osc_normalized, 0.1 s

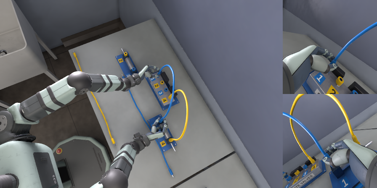R 647 7 89, 66 74 -11, 75 -66 4, 12, tips 15 28 104, 21 52 106, 7 52 106, -9 36 46. L 752 251 87, 85 -49 -18, -51 -86 -3, 12, tips 14 -26 104, 20 -51 105, 8 -51 105, -8 -36 47. Base. Camera 447 -77 1009, 17 26 -95, 91 -42 5

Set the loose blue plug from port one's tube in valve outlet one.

[0.000, 0.004, 0.019, -0.081, 0.044, 0.036, 0.48, -0.003, -0.026, 0.001, -0.003, 0.020, -0.003, -0.003, 0.021, -0.003, -0.003, 0.000, 0.010, -0.003, 0.002, 0.022, 0.065, 0.051, -0.060, 0.48, -0.004, 0.024, 0.001, 0.000, -0.023, 0.000, 0.000, -0.020, 0.000, 0.000, 0.003, 0.013, 0.000, 0.000, 0.000]
